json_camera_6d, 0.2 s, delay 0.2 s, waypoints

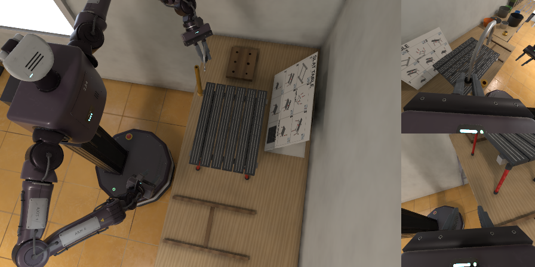R -210 182 1409, 36 -38 85, 90 40 -20, 44. L 21 -298 1272, 38 84 39, -89 44 -8, 16. Base. Camera 1541, -6 -32 -95
{"right": {"position": [-0.210, 0.182, 1.409], "rotation": [0.261, -0.834, -0.485, 0.897, 0.396, -0.197], "gripper": 0.044}, "left": {"position": [0.021, -0.298, 1.272], "rotation": [0.244, 0.320, -0.915, -0.894, 0.441, -0.084], "gripper": 0.016}, "base": [0.000, 0.000, 0.000]}

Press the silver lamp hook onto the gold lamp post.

{"right": {"position": [-0.210, 0.182, 1.408], "rotation": [0.261, -0.834, -0.485, 0.897, 0.396, -0.198], "gripper": 0.044}, "left": {"position": [-0.003, -0.291, 1.242], "rotation": [0.172, 0.341, -0.924, -0.942, 0.333, -0.053], "gripper": 0.000}, "base": [0.000, 0.000, 0.000]}
